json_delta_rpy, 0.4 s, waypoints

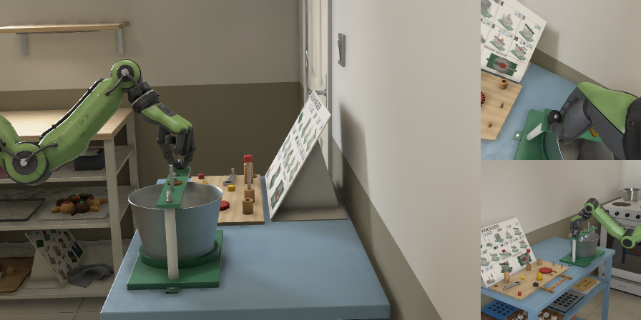R 599 -353 189, -1 -1 -100, 79 -61 0, 7, tips 22 32 123, 15 63 123, 6 44 64, -10 41 57. Base. Camera 242 -1859 571, 31 92 -24, 94 -33 -3

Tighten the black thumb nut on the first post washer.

{"arm": {"position": {"x": 5.8, "y": 2.2, "z": 0.9}, "rotation": {"roll": 0.1, "pitch": -0.6, "yaw": -0.4}, "grip": 0.38, "thumb": {"thumb_x": -2.0, "thumb_y": -24.0, "thumb_z": -0.2}, "index": {"index_x": -1.7, "index_y": 15.6, "index_z": -1.9}, "middle": {"middle_x": 0.0, "middle_y": 0.2, "middle_z": 0.1}, "ring": {"ring_x": 0.0, "ring_y": -0.2, "ring_z": 0.5}}, "base": {"forward": 0.4, "left": 0.0, "turn_left": 0.2}}
